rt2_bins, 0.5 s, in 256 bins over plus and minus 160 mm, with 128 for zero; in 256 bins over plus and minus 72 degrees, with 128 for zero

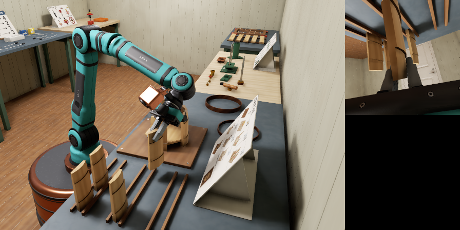R 695 -312 977, -17 -76 -62, 97 -23 1, 16. Base. Camera 1103 -1052 1489, -37 81 -45, 91 42 2

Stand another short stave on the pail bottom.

0 139 218 123 128 128 97 255 128 128 128
